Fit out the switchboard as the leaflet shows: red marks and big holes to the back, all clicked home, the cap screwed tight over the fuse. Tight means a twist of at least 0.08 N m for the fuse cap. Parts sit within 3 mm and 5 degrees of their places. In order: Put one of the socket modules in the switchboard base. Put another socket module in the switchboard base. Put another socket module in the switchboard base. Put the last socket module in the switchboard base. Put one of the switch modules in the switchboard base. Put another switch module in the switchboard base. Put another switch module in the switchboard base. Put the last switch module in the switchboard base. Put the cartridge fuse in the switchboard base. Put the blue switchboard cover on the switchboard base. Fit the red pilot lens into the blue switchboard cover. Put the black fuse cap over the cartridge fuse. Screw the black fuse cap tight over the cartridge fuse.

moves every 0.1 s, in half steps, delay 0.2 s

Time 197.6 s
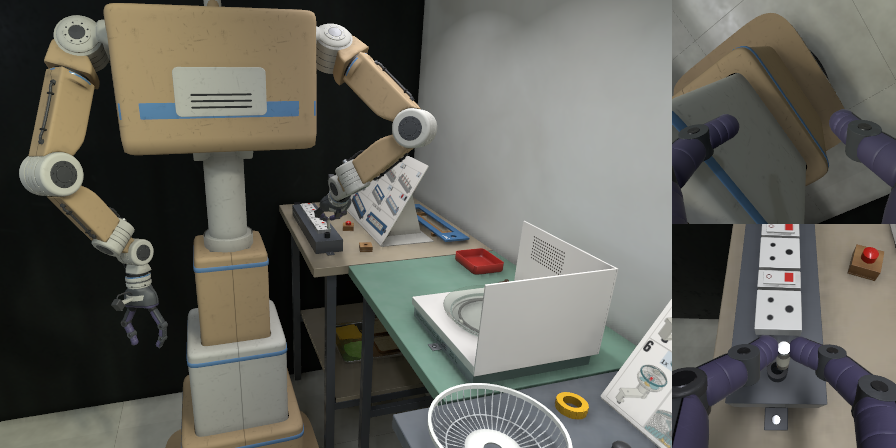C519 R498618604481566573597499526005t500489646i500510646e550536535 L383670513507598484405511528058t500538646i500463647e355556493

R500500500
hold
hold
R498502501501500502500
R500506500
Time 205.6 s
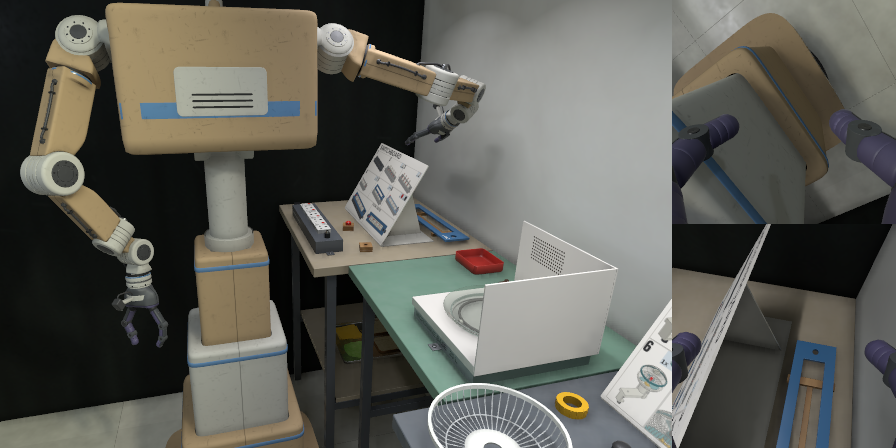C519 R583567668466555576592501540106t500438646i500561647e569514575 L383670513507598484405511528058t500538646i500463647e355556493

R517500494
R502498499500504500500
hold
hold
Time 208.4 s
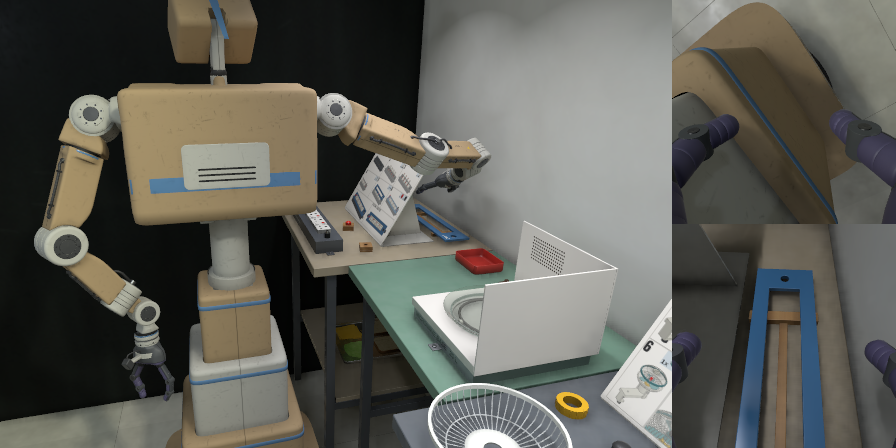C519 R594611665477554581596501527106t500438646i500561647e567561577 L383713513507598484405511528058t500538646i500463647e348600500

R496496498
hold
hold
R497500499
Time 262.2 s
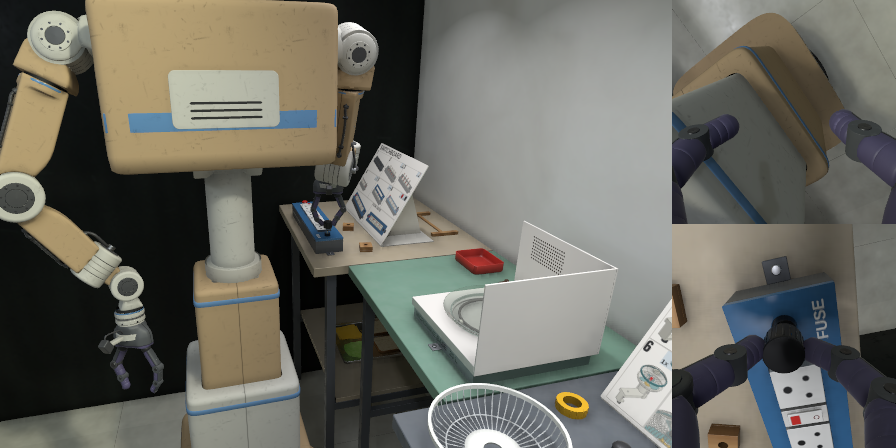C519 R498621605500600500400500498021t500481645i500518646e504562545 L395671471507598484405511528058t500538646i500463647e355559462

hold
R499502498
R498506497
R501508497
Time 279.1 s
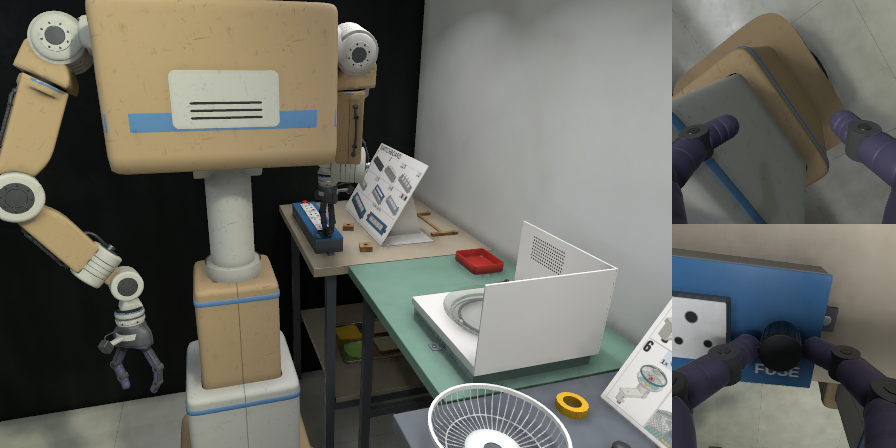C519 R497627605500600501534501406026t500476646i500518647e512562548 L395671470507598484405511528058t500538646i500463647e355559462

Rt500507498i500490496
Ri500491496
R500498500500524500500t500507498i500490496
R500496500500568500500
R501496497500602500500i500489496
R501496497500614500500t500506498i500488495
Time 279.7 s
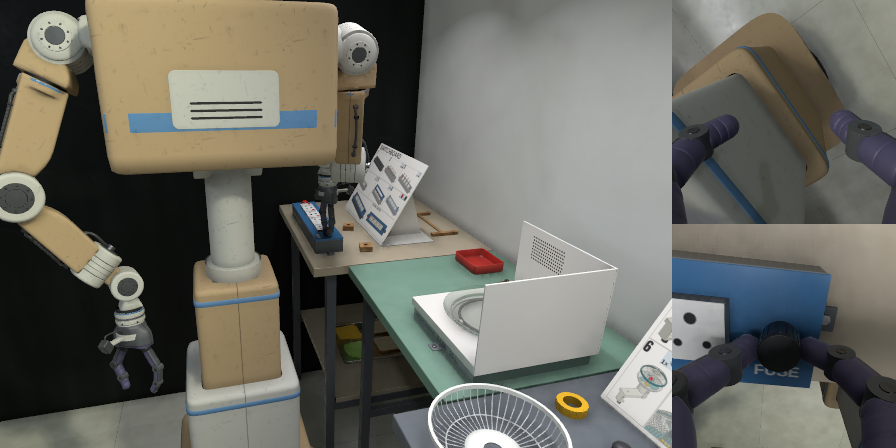C519 R497627605500600500528500404023t500477646i500516647e511562547 L395671470507598484405511528058t500538646i500463647e355559462

R501498497500614500500t500508498i500487495
R503498498500614500500t500509497i500485494
R503496498500616500500t500510497i500484494
R503496498500616500500t500510497i500483493
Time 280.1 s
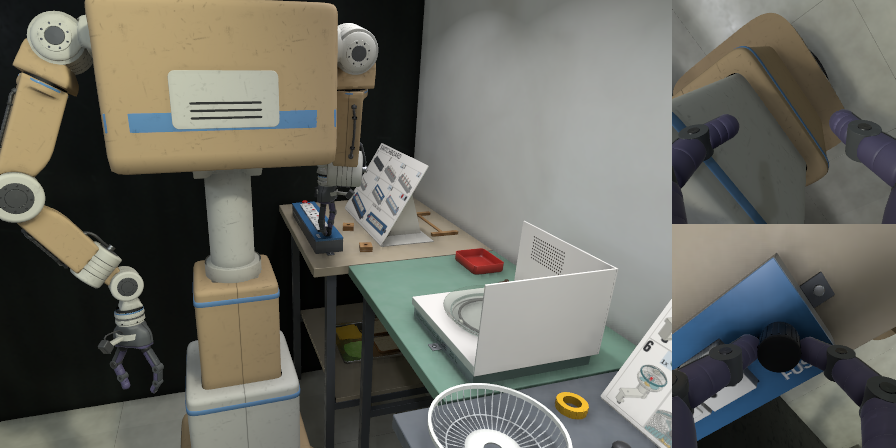C519 R497627605500600500453500412022t500478646i500516646e509563543 L395671471507598484405511528058t500538646i500463647e355559462

R502496496500616500500
R504496495500614500500
R504496495500616500500
R504498495500612500500
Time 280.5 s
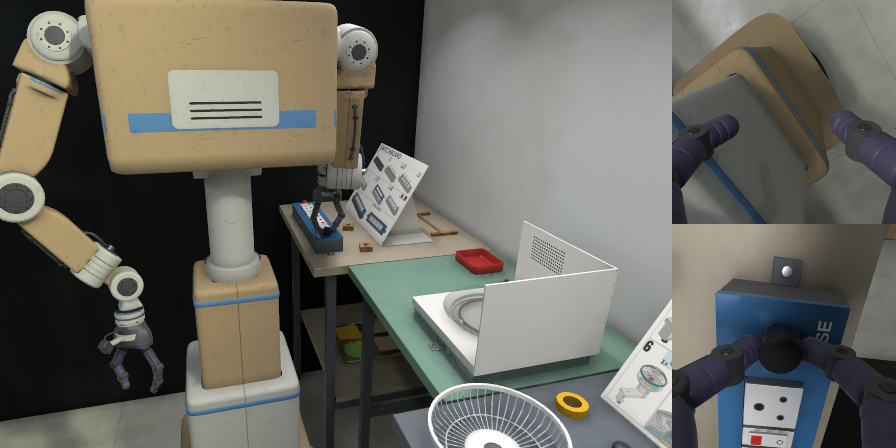C519 R497627605499600500403499475021t500479646i500516647e509564540 L395671470507598484405511528058t500538646i500463647e355559462

R504498495499614498500
R503496493499614498500
R503496493500612500500
R503496493498616501500
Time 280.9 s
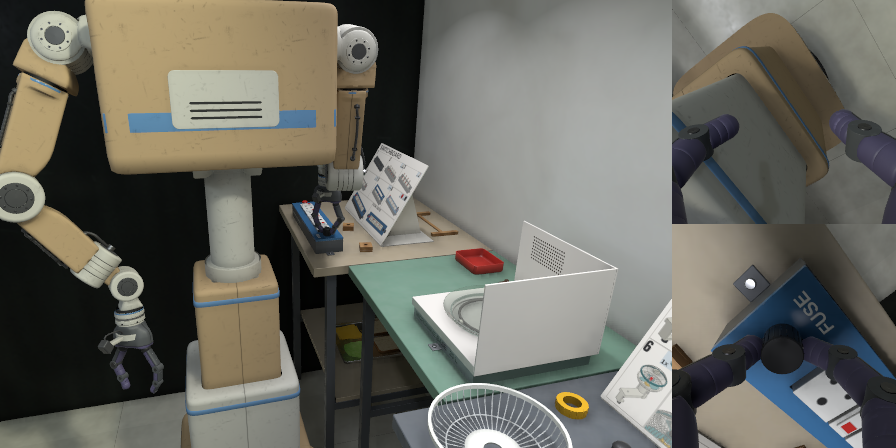C519 R497627605499600501417499556021t500480645i500517647e509564538 L395671470507598484405511528058t500538646i500463647e355559462

R503498493498616501500
R501498495500614500500t500506498
R500496493500616500500
R500496493498612501500
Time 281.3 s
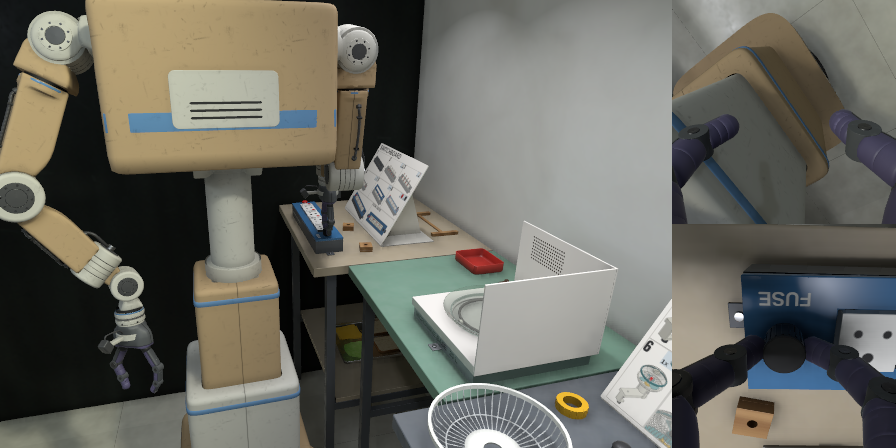C519 R497627605499600501485499599021t500481645i500518647e508564538 L395671470507598484405511528058t500538646i500463647e355559462

R500496493497614499500
R500496493497614499500
R500496493498614501500
R500496493498614501500i500479492e483492526
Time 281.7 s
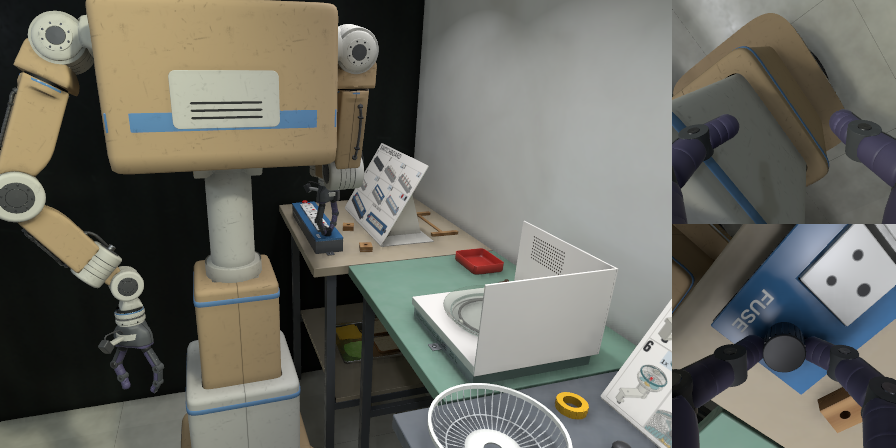C519 R498627605499600501563500577021t500481645i500518647e508564540 L395671471507598484405511528058t500538646i500463647e355559462

R499496494497614499500
R499496494497616499500
R497496495497590499500e490494515
R497496495500546500500
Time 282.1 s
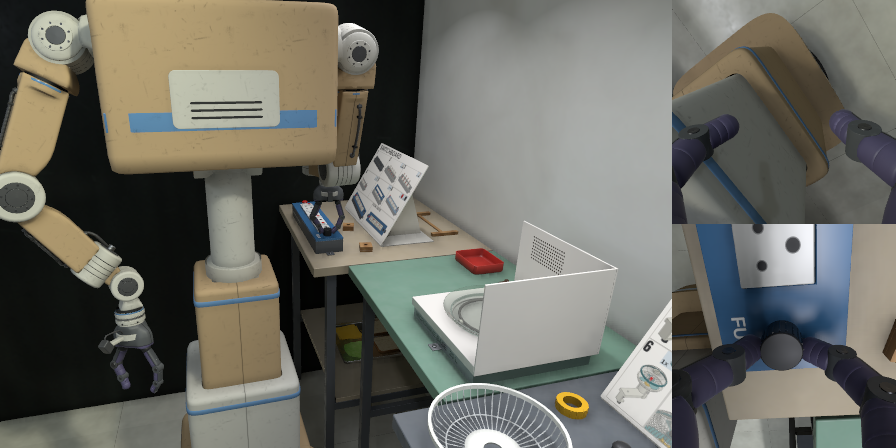C519 R498627605499600501600501506021t500479646i500516647e505562544 L395671470507598484405511528058t500538646i500463647e355559462

hold
hold
Rt500510496i500483492
Rt500505499i500491497
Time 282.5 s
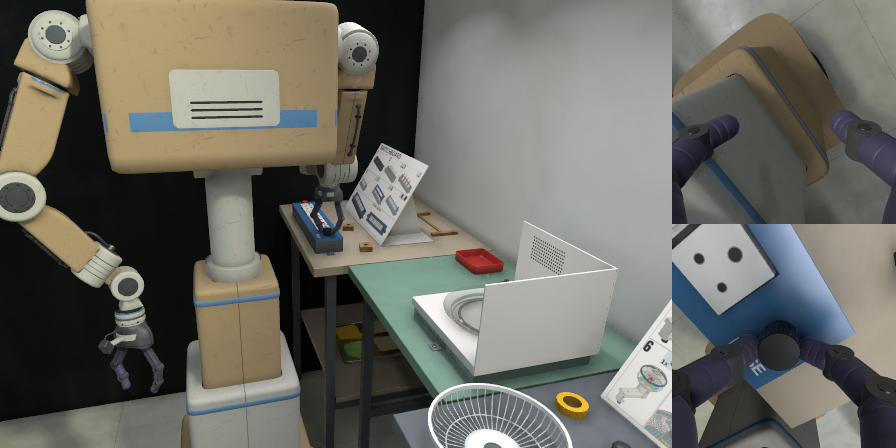C519 R498627605499600501593501464021t500478646i500515647e504562545 L395671470507598484405511528058t500538646i500463647e355559462

Rt500499500i500499500
Rt500498500i500502500
Rt500496500i500504500
Rt500493500i500510499
Rt500496500i500510499
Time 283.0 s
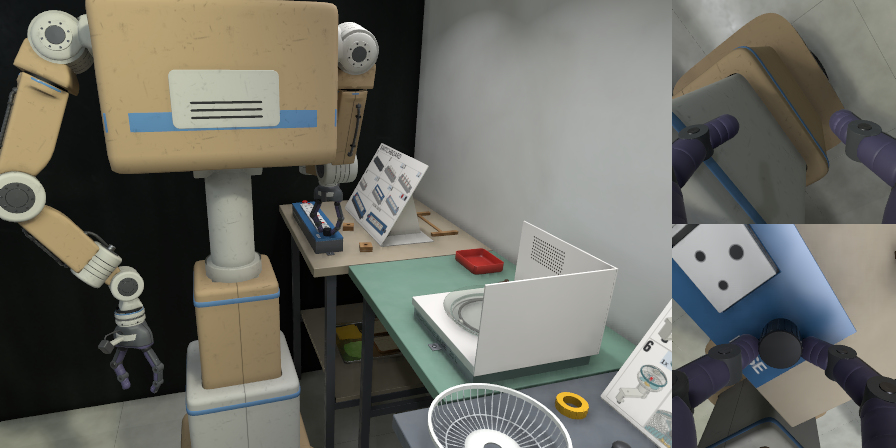C519 R498627605499600501593501464025t500476646i500518648e504562545 L395671470507598484405511528058t500538646i500463647e355559462

R500498500t500499500i500507499
Rt500502500i500502500
hold
hold
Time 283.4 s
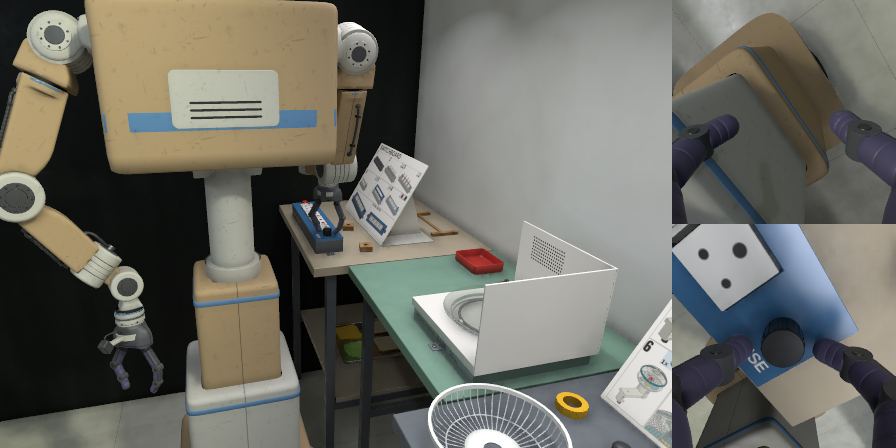C519 R497627605500600501594501465038t500473646i500527647e504562546 L395671470507598484405511528058t500538646i500463647e355559462

R502498499500474500500
R502498499500430500500
R501498497500400500500
R501498497500388500500
R502496499502384499500
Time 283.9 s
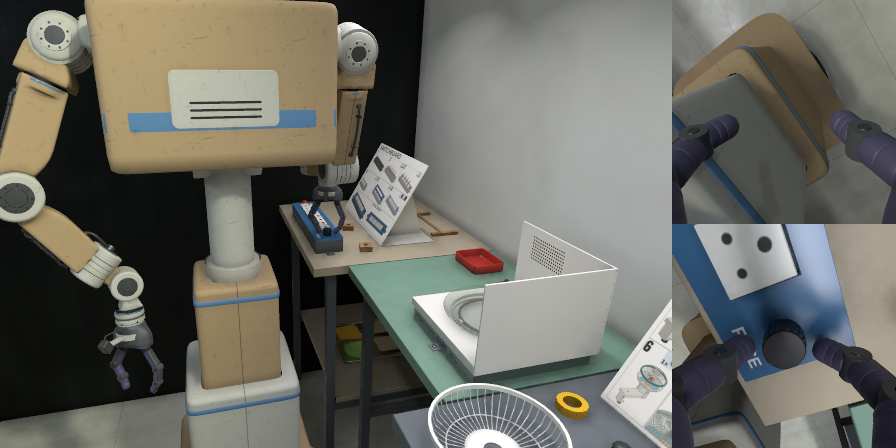C519 R497627605500600500600500496037t500473646i500526647e505562545 L395671470507598484405511528058t500538646i500463647e355559462

R503498498502384499500
R501498497501386502500
R501498497501388502500
R501496497500388500500
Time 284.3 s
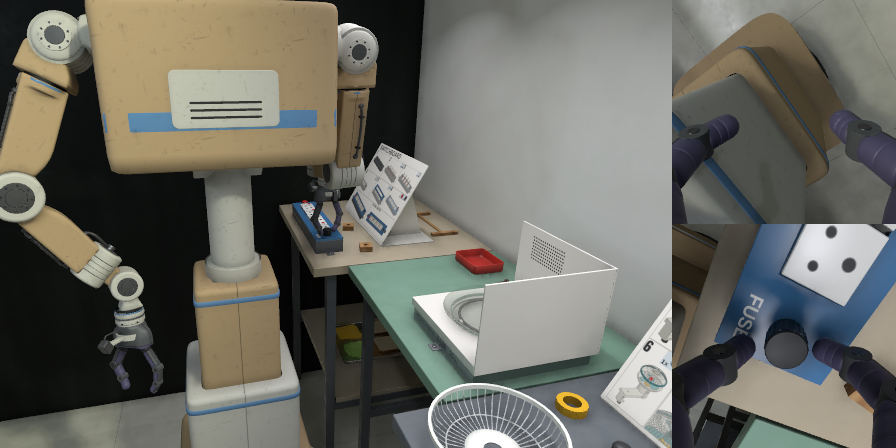C519 R498627605501600500569499572037t500473646i500526647e508563541 L395671470507598484405511528058t500538646i500463647e355559462

R502498499500386500500
R502498499500386500500
R501498497501388502500
R501498497501388502500
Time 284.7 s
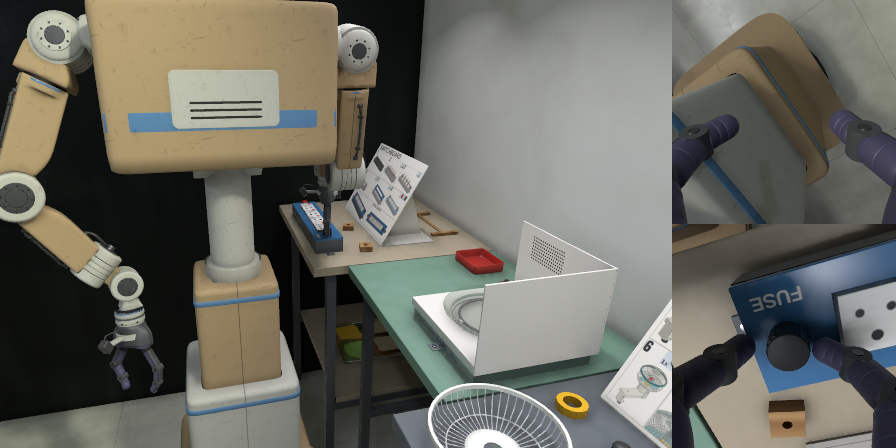C519 R498627605500600500493500600037t500473646i500526647e509564538 L395671470507598484405511528058t500538646i500463647e355559462

R499498498500388500500
R500496500500384500500
R502496499500386500500
R502498499500386500500
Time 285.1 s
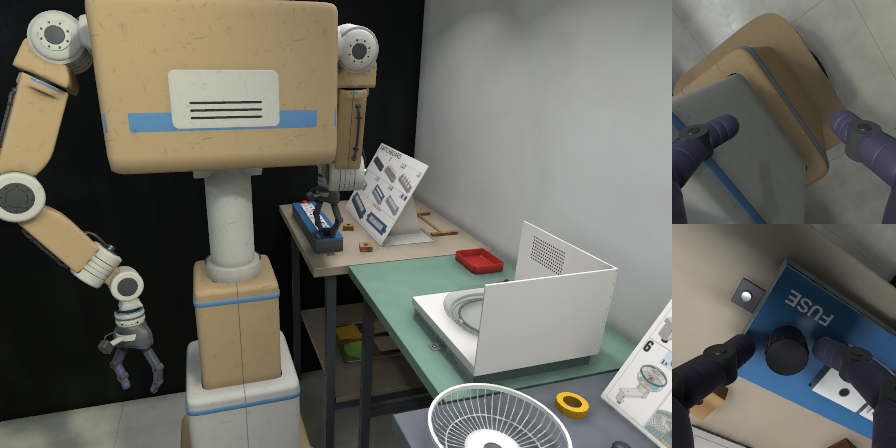C519 R497627605500600500422500563037t500473646i500526647e509564538 L395671470507598484405511528058t500538646i500463647e355559462

R501498497500384500500
R501498497500386500500
R501498497500384500500
R502498499500388500500
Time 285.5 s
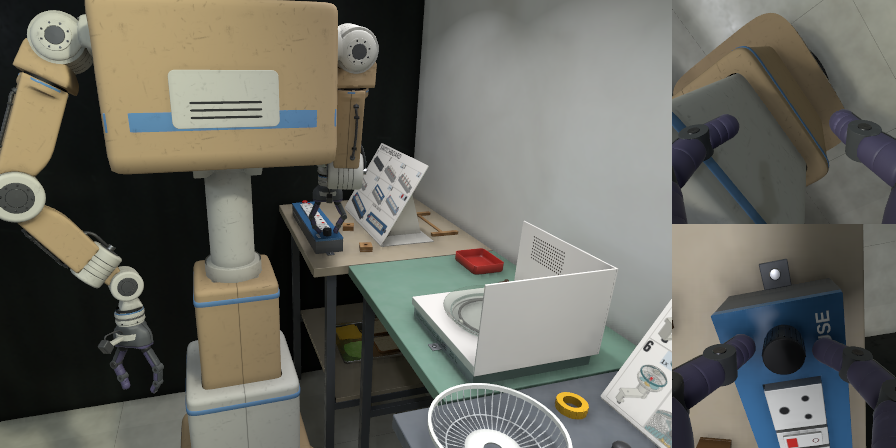C519 R497627605500600500401500484037t500473646i500526647e509564539 L395671470507598484405511528058t500538646i500463647e355559462

R502496499500386500500
R501496497500384500500
R499498498500386500500e504496519
R499498498500386500500
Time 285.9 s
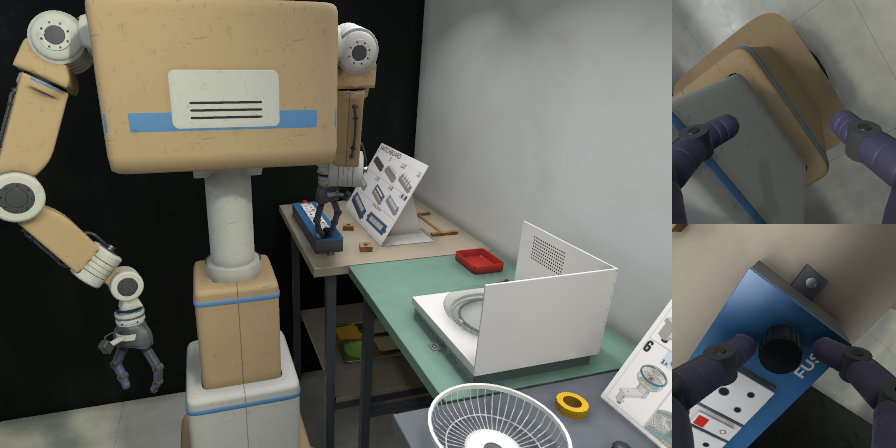C519 R498627605500600500445500416037t500473646i500526647e510563543 L395671470507598484405511528058t500538646i500463647e355559462

R501498497500386500500
R502498499500410500500e506494517
R502498499500456500500
hold
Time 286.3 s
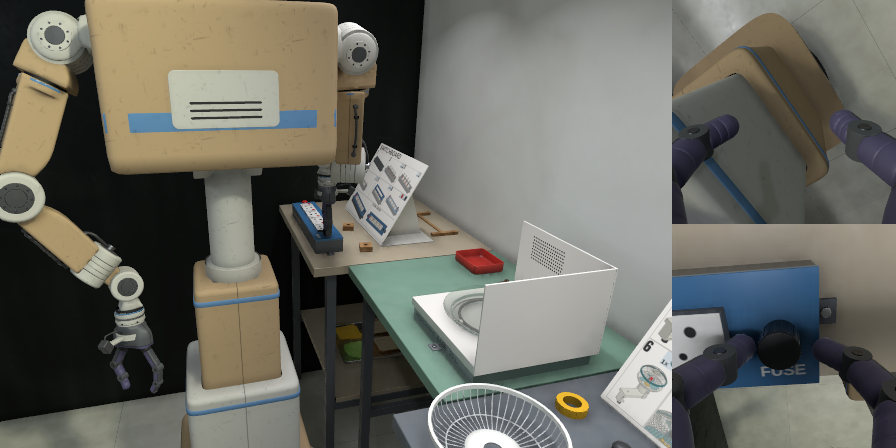C519 R498627605500600501524501403037t500473646i500526647e511562547 L395671470507598484405511528058t500538646i500463647e355559462

hold
hold
Rt500505500i500495500
hold
Rt500505500i500495500
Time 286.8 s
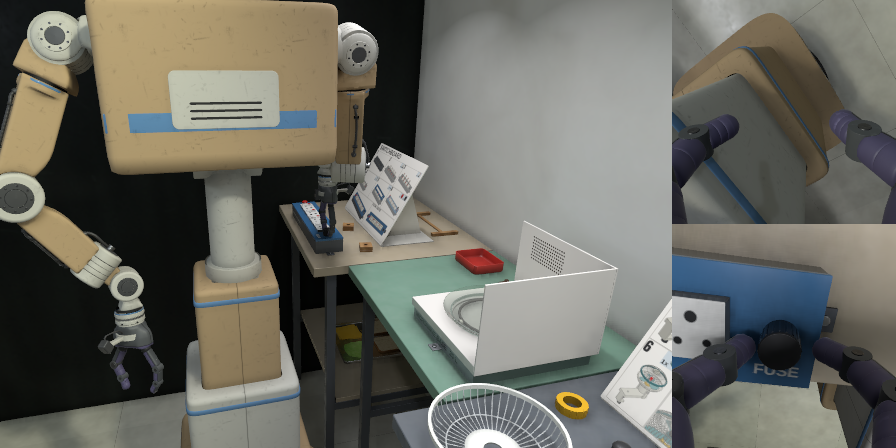C519 R497627605500600501534501406036t500473646i500526647e512562548 L395671470507598484405511528058t500538646i500463647e355559462

Rt500501500i500495500
Ri500495500
Ri500495500
Ri500495500
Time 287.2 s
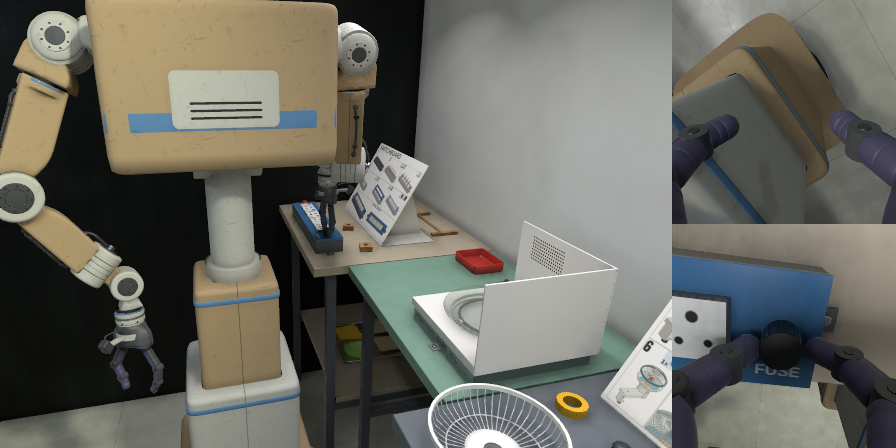C519 R497627605500600501534501406027t500477646i500520647e512562548 L395671470507598484405511528058t500538646i500463647e355559462

Rt500502499i500499499
Rt500507498i500492497
Rt500512496i500486494
Rt500515495i500481492
hold
R501496497500526500500i500481492
R502496499498570501500t500514495
R502496499498602501500i500481492
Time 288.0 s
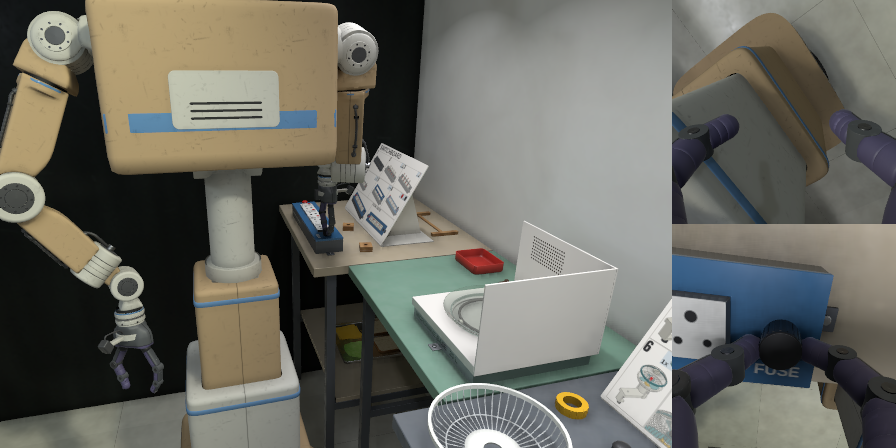C519 R497627605500600501534501406021t500479646i500516646e512562548 L395671470507598484405511528058t500538646i500463647e355559462

R502496496500614500500t500515495i500480492
R502496496502614499500
R502496496500614500500
R502496496500616500500
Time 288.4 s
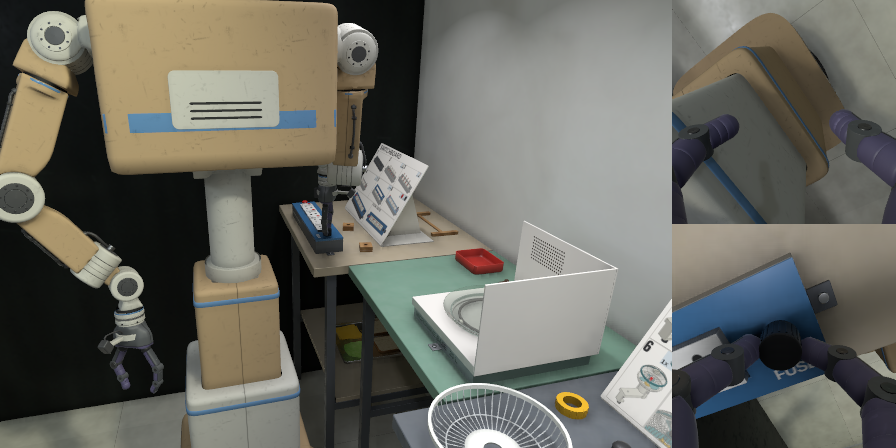C519 R497627605499600500472500404021t500478646i500516646e509563544 L395671470507598484405511528058t500538646i500463647e355559462

R502496496500616500500
R504496495500614500500
R503496493500616500500
R503496493499614498500
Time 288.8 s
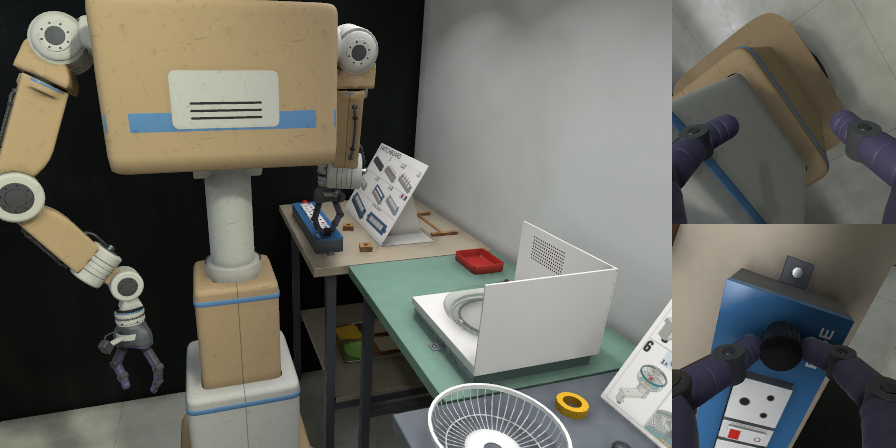C519 R497627605499600500410499455021t500479646i500517647e509564540 L395671471507598484405511528058t500538646i500463647e355559462

R503498493499616498500
R503498493500616500500
R501496495500616500500
R500496493498614501500t500511495i500478490
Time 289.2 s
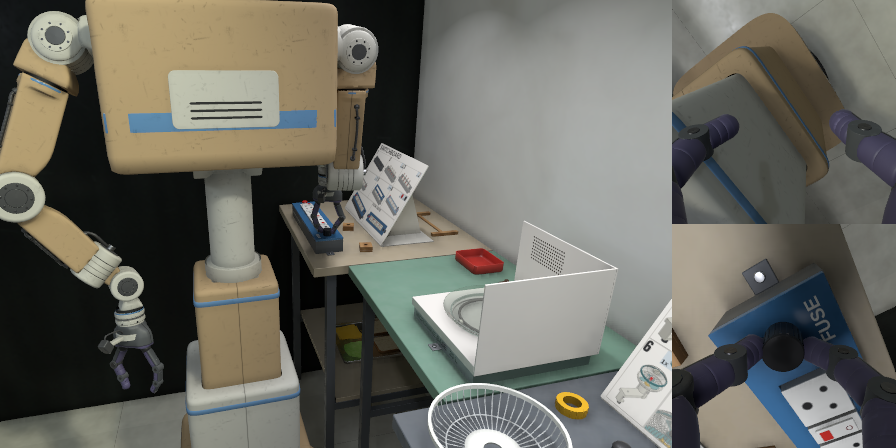C519 R497627605500600500407500537021t500481646i500518647e509564538 L395671471507598484405511528058t500538646i500463647e355559462

R500496493498614501500
R500496493498616501500
R500496496499614498500
R500496496499616498500
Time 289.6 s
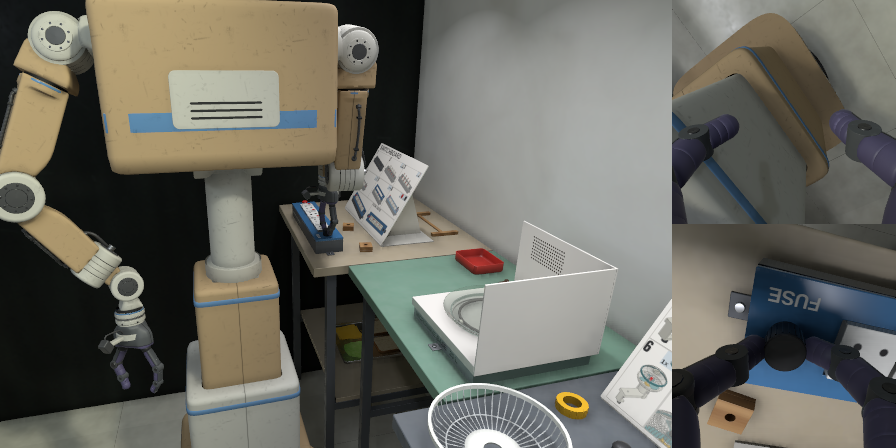C519 R498627605499600501466499594021t500482645i500519647e509564538 L395671470507598484405511528058t500538646i500463647e355559462

R500496496500614500500
R499496494498614501500
R500496496498616501500
R500496496498616501500e489492525
